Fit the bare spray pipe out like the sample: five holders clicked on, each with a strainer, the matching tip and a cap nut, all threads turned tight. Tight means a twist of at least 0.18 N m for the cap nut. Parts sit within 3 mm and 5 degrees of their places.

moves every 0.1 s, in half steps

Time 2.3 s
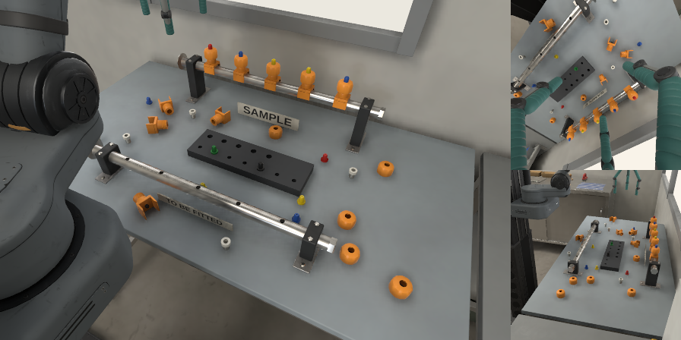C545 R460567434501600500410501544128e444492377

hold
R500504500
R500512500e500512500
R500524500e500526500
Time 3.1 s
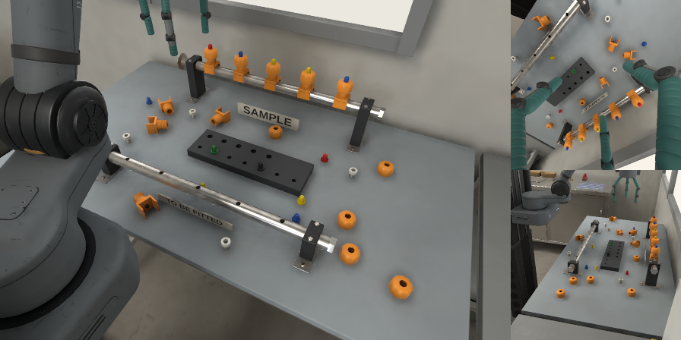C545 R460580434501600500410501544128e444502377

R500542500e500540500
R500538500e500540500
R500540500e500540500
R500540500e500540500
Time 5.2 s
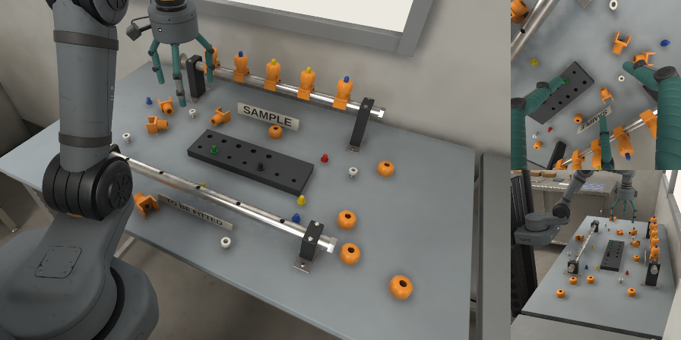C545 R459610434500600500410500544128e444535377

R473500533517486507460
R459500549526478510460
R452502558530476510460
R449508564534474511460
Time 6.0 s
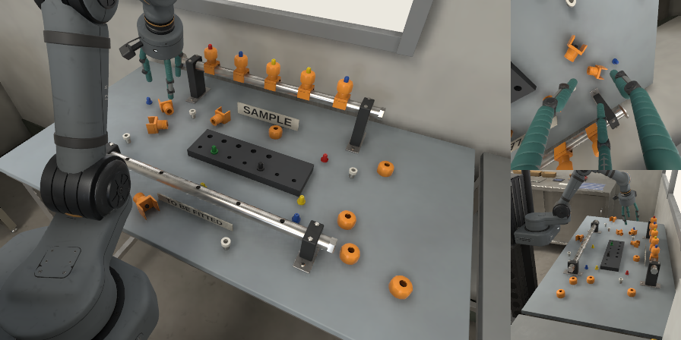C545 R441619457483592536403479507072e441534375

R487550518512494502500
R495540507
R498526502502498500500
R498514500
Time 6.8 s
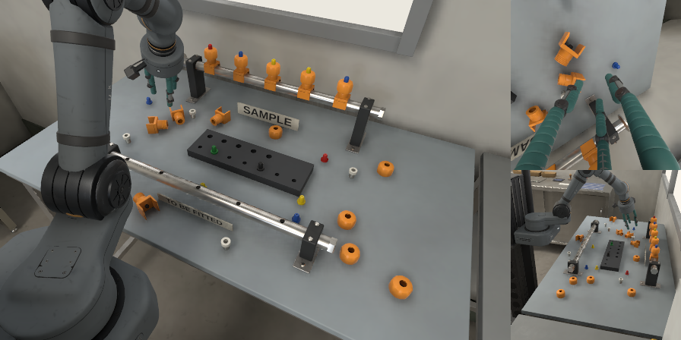C545 R439628459480589541403477503054e442535378

hold
hold
hold
R508500497501496496500
R521500493502488486500
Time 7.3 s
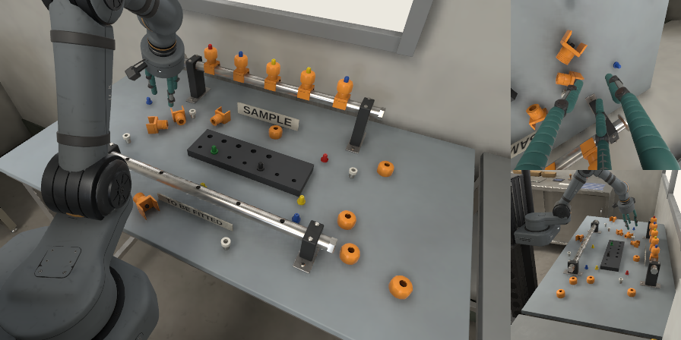C545 R440628459482590541402480500054e442535378

R548502483501472467500
R575502472498454448500
R594502465494442436500
R602500464490438433500
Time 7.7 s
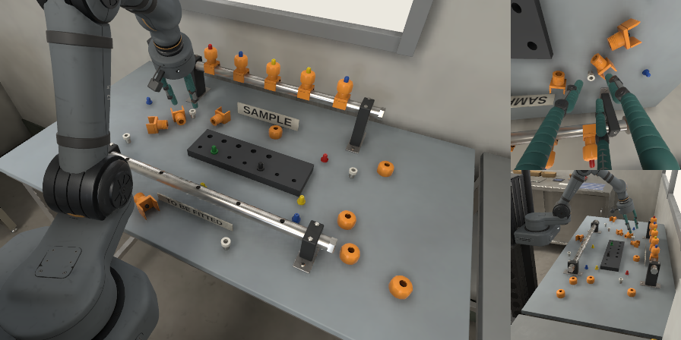C545 R457628453505593536409519464054e442534375

R594500467486442437500
R581500473486452446500
R558500481486466460500
R534500487490480475500
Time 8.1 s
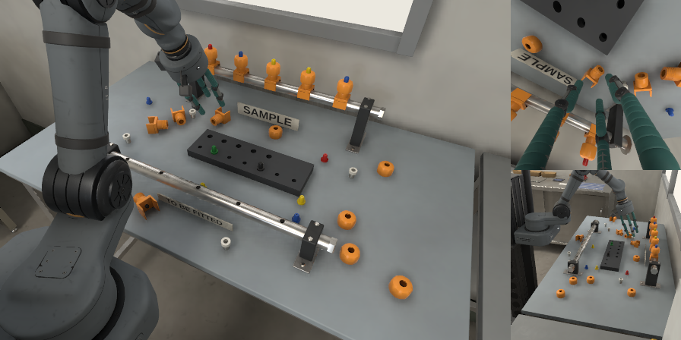C545 R472628447526591532436541435054e441533373

R517502493494490489500
hold
R502500500500500498500
hold
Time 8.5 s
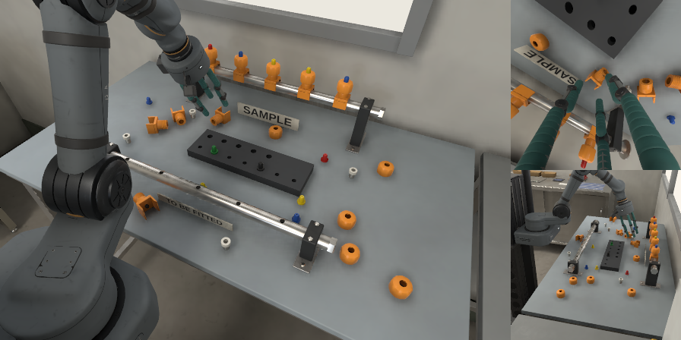C545 R474628447528591532439542433054e441533373

hold
hold
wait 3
R500506500
R500514502500498500500
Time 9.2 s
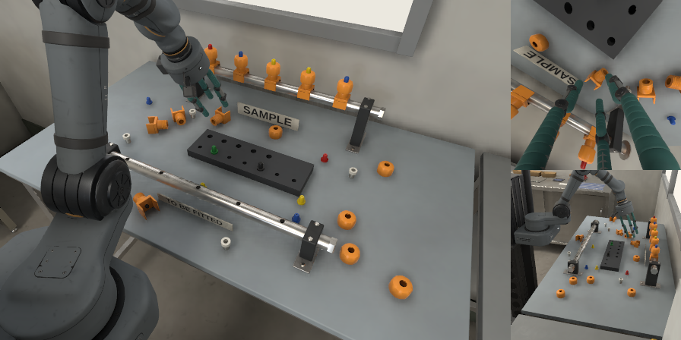C545 R474629447528591531439542433054e441533374

R503526504500496500500
R503536504500496500500
R505538505500496500500
R505534507
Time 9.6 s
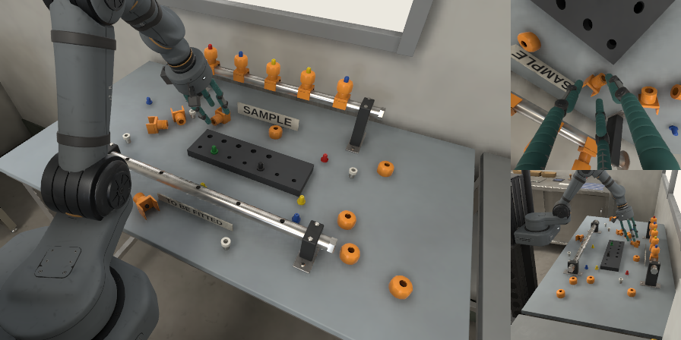C545 R475637448527591532442542431054e442535377

R507528507
R505522507500498500476
R503512506
R502506502
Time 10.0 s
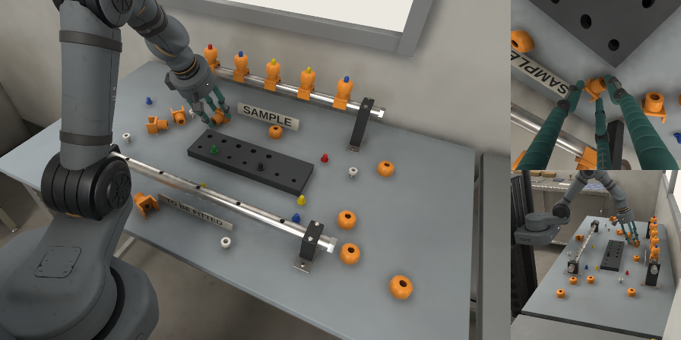C545 R476641449527591532442542430046e444537381

hold
hold
hold
hold
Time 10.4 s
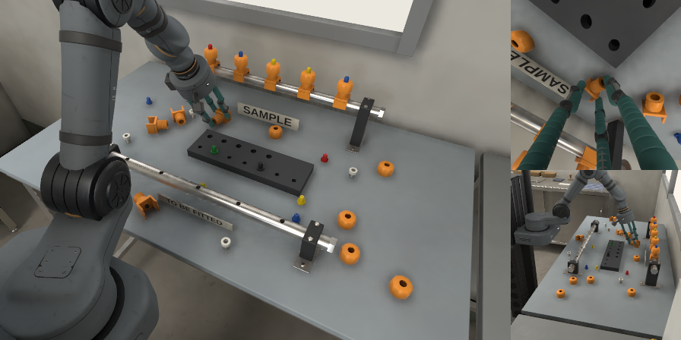C545 R476641449527591532442542430044e444537381

R500492500
R500478500
R500452498500502502500
R495430493503504506500
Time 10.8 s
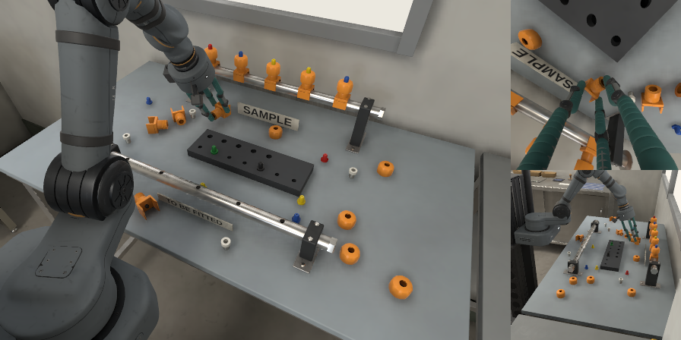C545 R476634449526591532441542431043e444535378

R481422479507512517500
R468428462511522533500
R455448446513530547500
R446468436515536556500e513476415
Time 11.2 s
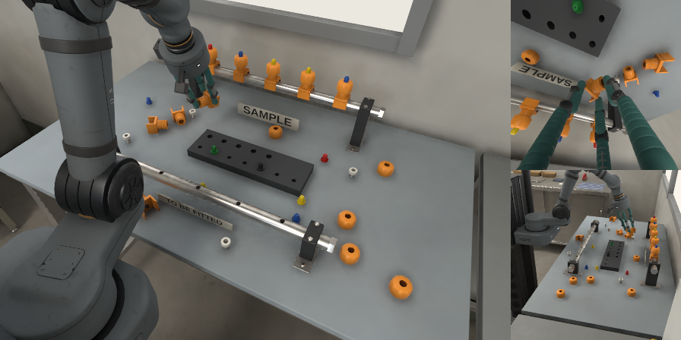C545 R468620439509592538420529448043e445529362

R443484430512538563500e514484421
R443494430508538564500e521490428
R443500430504538564500e523494438
R443500430500536565500
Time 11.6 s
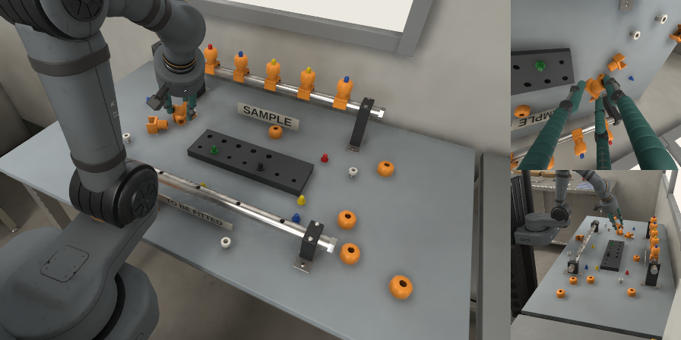C545 R455619424478586546404489475043e448526345

R440498428496534567500
R445498432494532564500
R465498455495522543500
R483500478495510523500
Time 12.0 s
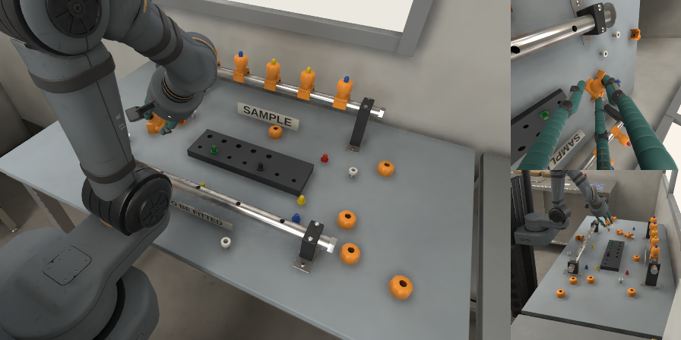C545 R445618412457575551412453494043e451526337

R490502489496504513500
R492502489498504510500e499500506
R492500487498504510500e491500509
R493502491497504509500e481500521
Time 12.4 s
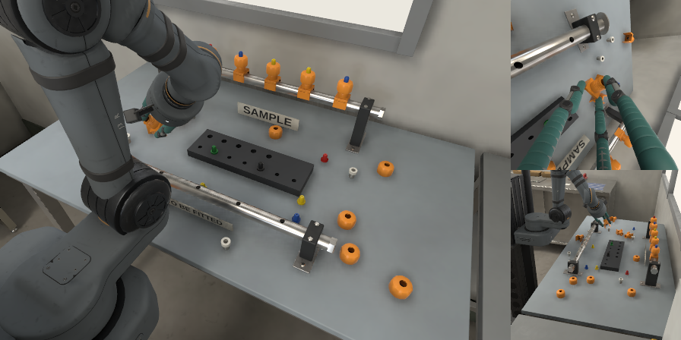C545 R443618410452572551416446498043e451526338

R493502493497504509500e469500535
R490500489498504510500e469502535
R488500488498504510500e481502521
R490500487497504509500e495500509
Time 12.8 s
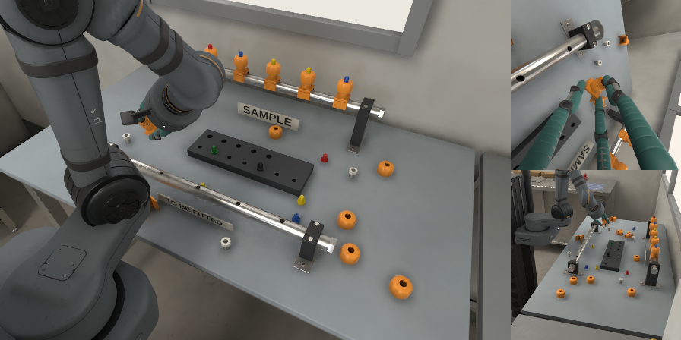C545 R441618408449569552420439501043e446526344

R492500487497504509500e501500506
R492500489498504510500e502502510
R490500489496504513500e500504512
R480500475493508523500e507506517
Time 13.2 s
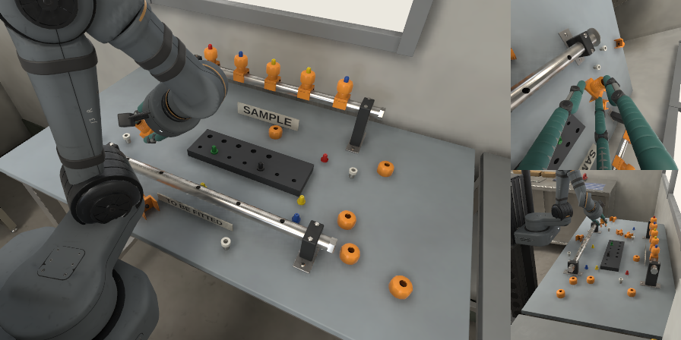C545 R439618405444565552427432506043e446526346

R467500458490514538500e521508519
R462498451487516545500e534514513
R462496451485512545500e541520504
R465500455484510543500e544522497
